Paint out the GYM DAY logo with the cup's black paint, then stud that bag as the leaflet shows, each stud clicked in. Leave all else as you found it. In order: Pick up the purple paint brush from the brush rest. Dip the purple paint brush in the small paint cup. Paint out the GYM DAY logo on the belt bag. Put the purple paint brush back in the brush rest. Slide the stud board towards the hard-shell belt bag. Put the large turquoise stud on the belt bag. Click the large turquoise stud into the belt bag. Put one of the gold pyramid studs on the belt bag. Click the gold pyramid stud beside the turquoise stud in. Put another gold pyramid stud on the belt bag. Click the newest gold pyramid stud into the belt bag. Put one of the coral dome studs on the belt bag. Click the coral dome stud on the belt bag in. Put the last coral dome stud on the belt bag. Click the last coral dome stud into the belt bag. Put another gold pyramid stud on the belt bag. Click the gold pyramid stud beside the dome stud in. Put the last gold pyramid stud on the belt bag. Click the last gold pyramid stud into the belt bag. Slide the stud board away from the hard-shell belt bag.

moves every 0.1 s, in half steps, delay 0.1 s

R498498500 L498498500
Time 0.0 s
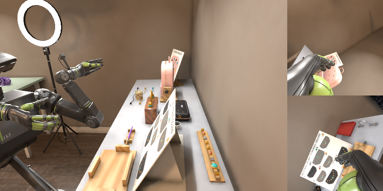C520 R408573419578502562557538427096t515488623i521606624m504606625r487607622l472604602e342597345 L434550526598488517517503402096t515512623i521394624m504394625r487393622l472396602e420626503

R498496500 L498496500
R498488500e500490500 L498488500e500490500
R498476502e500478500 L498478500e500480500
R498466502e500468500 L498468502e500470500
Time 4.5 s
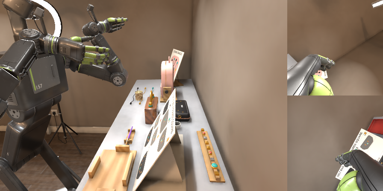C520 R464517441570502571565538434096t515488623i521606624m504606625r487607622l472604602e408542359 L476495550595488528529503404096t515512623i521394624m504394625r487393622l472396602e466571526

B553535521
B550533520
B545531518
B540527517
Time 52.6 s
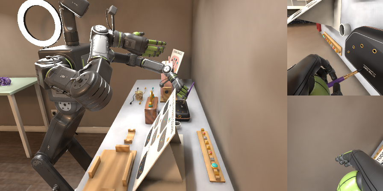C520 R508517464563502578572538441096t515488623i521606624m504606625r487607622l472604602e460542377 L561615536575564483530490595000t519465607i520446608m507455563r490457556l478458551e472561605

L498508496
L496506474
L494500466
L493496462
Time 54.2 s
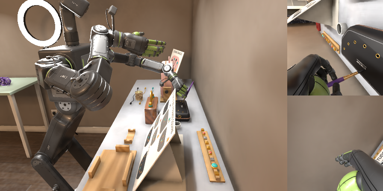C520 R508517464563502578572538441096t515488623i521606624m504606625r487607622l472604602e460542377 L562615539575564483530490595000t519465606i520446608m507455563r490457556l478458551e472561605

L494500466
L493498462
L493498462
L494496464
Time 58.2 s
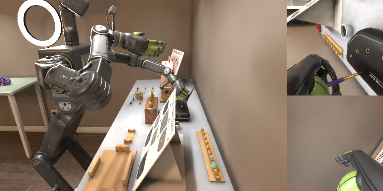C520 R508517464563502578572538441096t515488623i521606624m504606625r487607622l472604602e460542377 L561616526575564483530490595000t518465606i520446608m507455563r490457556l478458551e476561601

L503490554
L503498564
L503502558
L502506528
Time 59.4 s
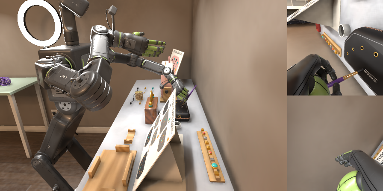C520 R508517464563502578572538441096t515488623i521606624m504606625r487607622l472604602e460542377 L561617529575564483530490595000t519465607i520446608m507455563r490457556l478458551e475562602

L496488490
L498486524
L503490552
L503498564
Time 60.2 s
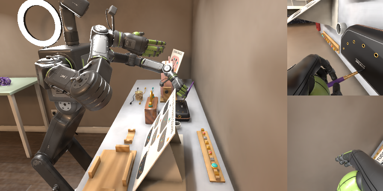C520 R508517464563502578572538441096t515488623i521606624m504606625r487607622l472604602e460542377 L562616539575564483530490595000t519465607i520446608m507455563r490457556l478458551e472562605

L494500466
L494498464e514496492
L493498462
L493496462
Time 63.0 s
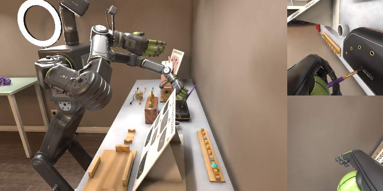C520 R508517464563502578572538441096t515488623i521606624m504606625r487607622l472604602e460542377 L560616531575564483530490595000t519465606i519446608m507455563r490457556l478458551e474561603

L496498480
L496498482
L496492486
L498486494
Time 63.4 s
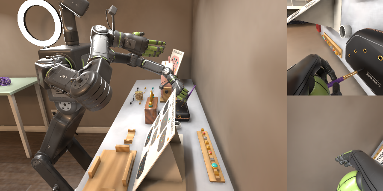C520 R508517464563502578572538441096t515488623i521606624m504606625r487607622l472604602e460542377 L560616528575564483530490595000t519465606i519446608m507455563r490457556l478458551e476561602

L498486524
L501490554
L503498564
L503502556
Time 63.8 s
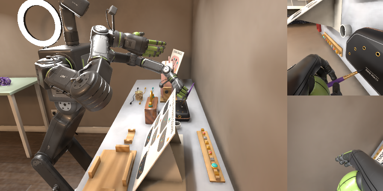C520 R508517464563502578572538441096t515488623i521606624m504606625r487607622l472604602e460542377 L560614533575564483530490595000t519465606i519446608m507455563r490457556l478458551e473560604

L500506528
L498508498
L498504482
L496500478
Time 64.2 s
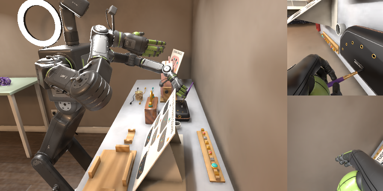C520 R508517464563502578572538441096t515488623i521606624m504606625r487607622l472604602e460542377 L561616540575564483530490595000t519465606i519446608m507455563r490457556l478458551e471561605

L496498480
L496498482
L496496482e510494496
L496496480
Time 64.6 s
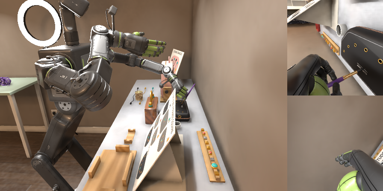C520 R508517464563502578572538441096t515488623i521606624m504606625r487607622l472604602e460542377 L560617535575564483530490595000t519465606i519446608m507455563r490457556l478458551e473561604

L496496480
L496498480
L496498482
L496498482
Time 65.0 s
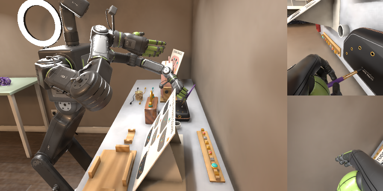C520 R508517464563502578572538441096t515488623i521606624m504606625r487607622l472604602e460542377 L560616531575564483530490595000t519465606i519446608m507455563r490457556l478458551e474561603

L496498480
L496498482
L496496488
hold
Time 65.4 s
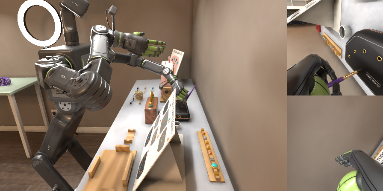C520 R508517464563502578572538441096t515488623i521606624m504606625r487607622l472604602e460542377 L560617528575564483530490595000t519465606i519446608m507455563r490457556l478458551e475561602

Lt500490495
hold
L500498500
L506498502
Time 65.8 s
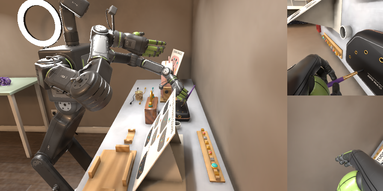C520 R508517464563502578572538441096t515488623i521606624m504606625r487607622l472604602e460542377 L560616528575564483530490595000t518464606i519446608m507455563r490457556l478458551e475561602

L510498504
L508498510
L502496518
L500496522
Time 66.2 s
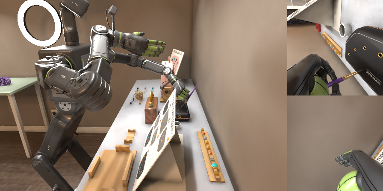C520 R508517464563502578572538441096t515488623i521606624m504606625r487607622l472604602e460542377 L562617529575564483530490595000t517464606i519446608m507455563r490457556l478458551e475562602

L498498522
L500498522
L500498522
L500498520
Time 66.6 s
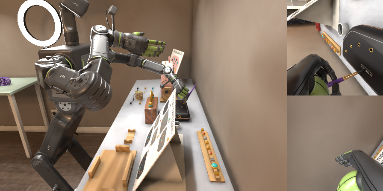C520 R508517464563502578572538441096t515488623i521606624m504606625r487607622l472604602e460542377 L562616535575564483530490595000t517464606i519446608m507455563r490457556l478458551e474562603

L500498520
L500496520
L500496520
hold
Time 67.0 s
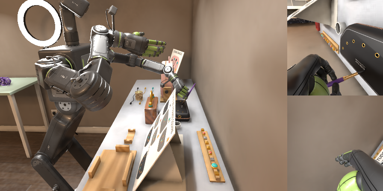C520 R508517464563502578572538441096t515488623i521606624m504606625r487607622l472604602e460542377 L563616539575564483530490595000t517464606i519446608m507455563r490457556l478458551e472562604

L498498504
hold
L498496498
hold
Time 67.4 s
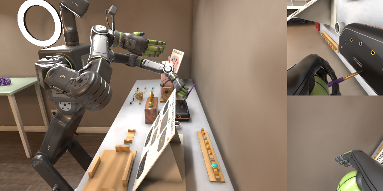C520 R508517464563502578572538441096t515488623i521606624m504606625r487607622l472604602e460542377 L563617540575564483530490595000t517464606i519446608m507455563r490457556l478458551e472562605

L498498498
L496500498
L496500492
L496498484
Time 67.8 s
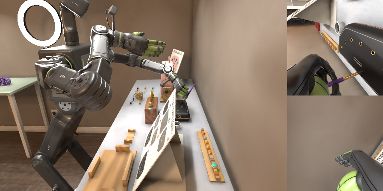C520 R508517464563502578571538441096t515488623i521606624m504606625r487607622l472604602e460542377 L563617540575564483530490595000t517464606i519446608m507455563r490457556l478458551e472562604

L496498480
L496496478
L496496478e508494496
L496496478
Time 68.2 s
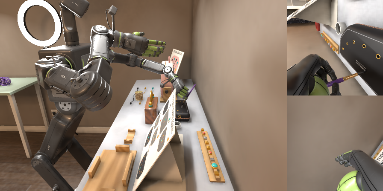C520 R508517464563502578572538441096t515488623i521606624m504606625r487607622l472604602e460542377 L562617536575564483530490595000t517464606i519446608m507455563r490457556l478458551e473561604

L496496480
L494498480
L496496480
L496496480
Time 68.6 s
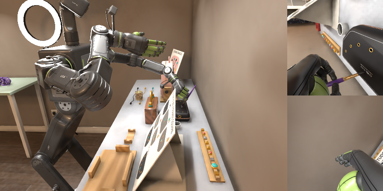C520 R508517464563502578572538441096t515488623i521606624m504606625r487607622l472604602e460542377 L562617532575564483530490595000t517464606i519446608m507455563r490457556l478458551e475561603

L496498480
L496498482
L498498496
L498496512
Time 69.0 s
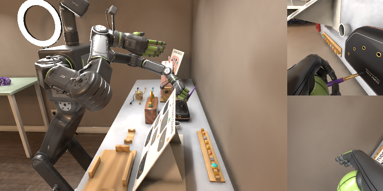C520 R508517464563502578572538441096t515488623i521606624m504606625r487607622l472604602e460542377 L561617529575564483530490595000t517464606i519446608m507455563r490457556l478458551e476562602

L500498522
L500498522
L500498522t503491496
L500498520
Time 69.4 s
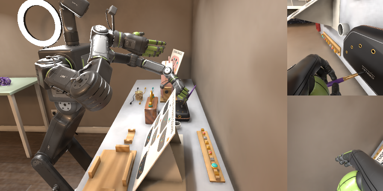C520 R508517464563502578572538441096t515488623i521606624m504606625r487607622l472604602e460542377 L562617533575564483530490595000t517464606i519445608m507455563r490457556l478458551e474562603

L500500520
L500498520
L500498522
L500498518
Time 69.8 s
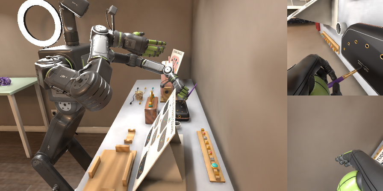C520 R508517464563502578572538441096t515488623i521606624m504606625r487607622l472604602e460542377 L562617538575564483530490595000t519465606i519446608m507455563r490457556l478458551e473562604

L498498502
L496498484
L496496476
L496496474
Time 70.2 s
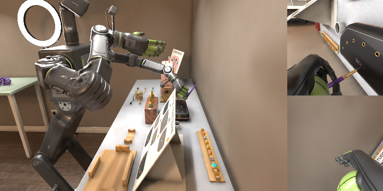C520 R508517464563502578572538441096t515488623i521606624m504606625r487607622l472604602e460542377 L562617538575564483530490595000t519464606i519446608m507455563r490457556l478458551e473562604

L496496474
L496496476e510496494
L496496478e510496494
L496496476e510496494
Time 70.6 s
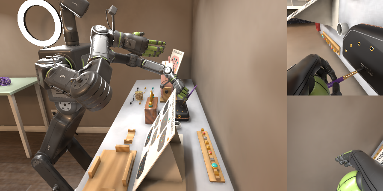C520 R508517464563502578571538441096t515488623i521606624m504606625r487607622l472604602e460542377 L562617533575564483530490595000t519464606i519446608m507455563r490457556l478458551e475561603

L494496476e510498494
L494496478
L496496486
hold
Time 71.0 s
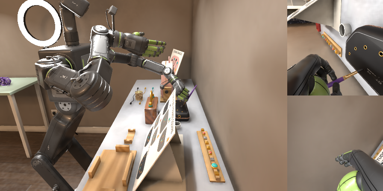C520 R508517464563502578572538441096t515488623i521606624m504606625r487607622l472604602e460542377 L561616528575564483530490595000t519464606i519446608m507455563r490457556l478458551e476561602

L498498498
hold
hold
L496498502
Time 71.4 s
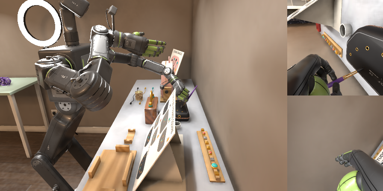C520 R508517464563502578572538441096t515488623i521606624m504606625r487607622l472604602e460542377 L561616528575564483530490595000t519464606i519446608m507455563r490457556l478458551e476561602

L494498506
L496498512
L498498518
L500496522
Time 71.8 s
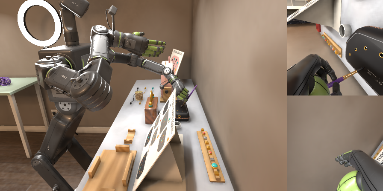C520 R508517464563502578572538441096t515488623i521606624m504606625r487607622l472604602e460542377 L561617530575564483530490595000t519464606i519446608m507455563r490457556l478458551e475561603

L500496522
L500498522
L500498520
L500498520
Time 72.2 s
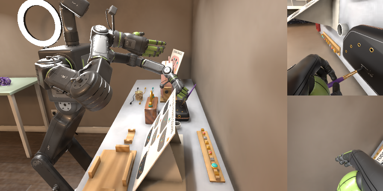C520 R508517464563502578572538441096t515488623i521606624m504606625r487607622l472604602e460542377 L561617535575564483530490595000t519464606i519446608m507455563r490457556l478458551e473561604

L498498522t500491496i502510494
L498498522
L500500518
L500498502
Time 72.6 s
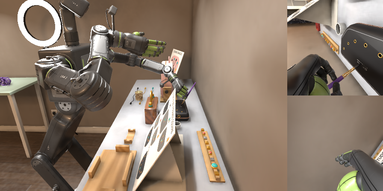C520 R508517464563502578572538441096t515488623i521606624m504606625r487607622l472604602e460542377 L562617540575564483530490595000t519464606i519446608m507455563r490457556l478458551e472561605

L496496486
L496496476
L496496474
L496496476
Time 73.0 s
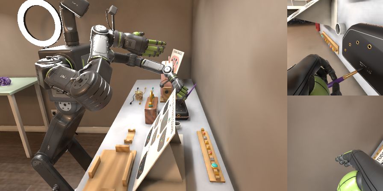C520 R508517464563502578572538441096t515488623i521606624m504606625r487607622l472604602e460542377 L562617538575564483530490595000t518464606i519446608m507455563r490457556l478458551e472561604

L496496478
L496496476
L496496476
L496498476
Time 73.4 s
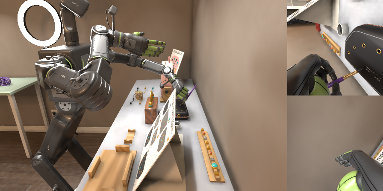C520 R508517464563502578572538441096t515488623i521606624m504606625r487607622l472604602e460542377 L561617532575564483530490595000t518464606i519446608m507455563r490457556l478458551e474562603

L494498478
L490496486e504490500
L490496498e498490504
L492498510
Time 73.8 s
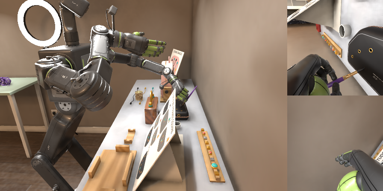C520 R508517464563502578572538441096t515488623i521606624m504606625r487607622l472604602e460542377 L560616529575564483530490595000t518464606i519446608m507455563r490457556l478458551e475560603

L496498516
L500498520
L500498522
L500498522
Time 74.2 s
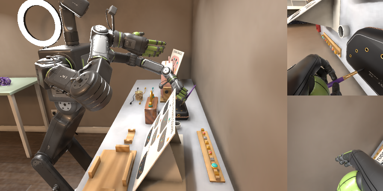C520 R508517464563502578572538441096t515488623i521606624m504606625r487607622l472604602e460542377 L560617533575564483530490595000t518464606i519446608m507455563r490457556l478458551e473561604

L500498520
L500498520
L500498520
L500498520
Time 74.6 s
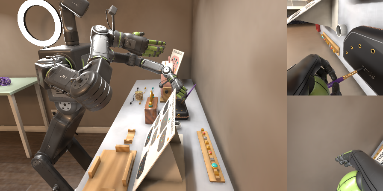C520 R508517464563502578572538441096t515488623i521606624m504606625r487607622l472604602e460542377 L560617537575564483530490595000t518464606i519446608m507455563r490457556l478458551e472561605

L498498518
L498498502
L498496486
L496496476
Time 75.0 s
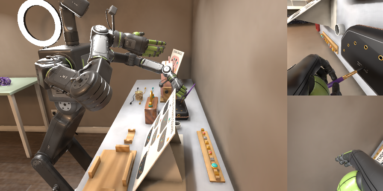C520 R508517464563502578572538441096t515488623i521606624m504606625r487607622l472604602e460542377 L561617540575564483530490595000t518464606i519446608m507455563r490457556l478458551e471561605

L496496474
L496496476
L496496478
L496496478
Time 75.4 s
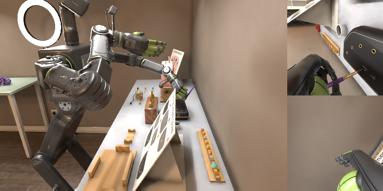C520 R508517464563502578571538441096t515488623i521606624m504606625r487607622l472604602e460542377 L560617535575564483530490595000t518464606i519446608m507455563r490457556l478458551e473561604

L496496476
L494498476
L494498478
L498496496
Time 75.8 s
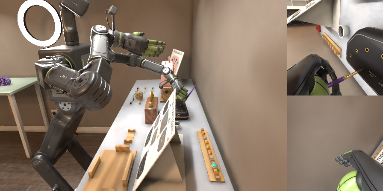C520 R508517464563502578572538441096t515488623i521606624m504606625r487607622l472604602e460542377 L559617530575564483530490595000t518464606i519445608m507455563r490457556l478458551e474561603

L500496512
L500498522e496492506
L498498522
L500498522
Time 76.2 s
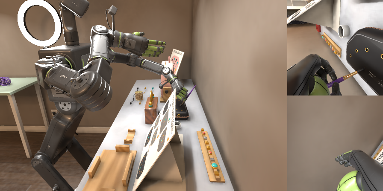C520 R508517464563502578572538441096t515488623i521606624m504606625r487607622l472604602e460542377 L560617533575564483530490595000t518464606i519446608m507455563r490457556l478458551e473560604

L498498520
L500498520
L500498520
L498498520
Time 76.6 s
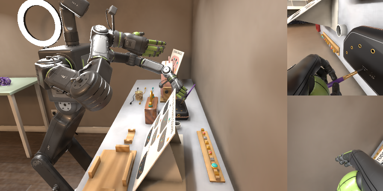C520 R508517464563502578572538441096t515488623i521606624m504606625r487607622l472604602e460542377 L560617538575564483530490595000t518464606i519446608m507455563r490457556l478458551e472560605

L500498518
L498498502
L496498484
L496496476
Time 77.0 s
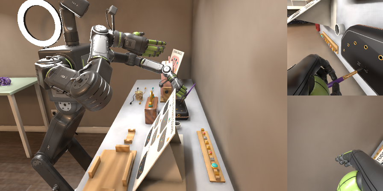C520 R508517464563502578572538441096t515488623i521606624m504606625r487607622l472604602e460542377 L560617540575564483530490595000t518464606i519445608m507455563r490457556l478458551e471560605

L496496474
L496496476
L496496476
L496496476
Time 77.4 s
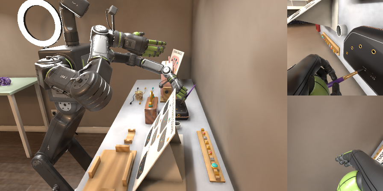C520 R508517464563502578571538441096t515488623i521606624m504606625r487607622l472604602e460542377 L560617535575564483530490595000t518464606i519446608m507455563r490457556l478458551e472561605

L496496476
L496496476
L496496478
L496498486
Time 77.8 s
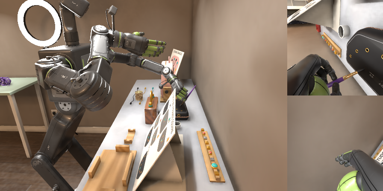C520 R508517464563502578571538441096t515488623i521606624m504606625r487607622l472604602e460542377 L560616530575564483530490595000t518464606i519446608m507455563r490457556l478458551e474561603

hold
hold
hold
L498490498
